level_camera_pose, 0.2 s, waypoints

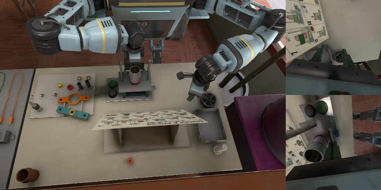R -15 715 520, 0 100 0, -8 0 100, 3. L 256 724 368, 0 100 0, 36 0 93, 54. Base. Camera 866, 3 90 44, 100 -4 0
R496679380500600500492500600003 L564681342500600500536500593054 B500500500

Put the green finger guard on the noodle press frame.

R496680380500600500492500600000
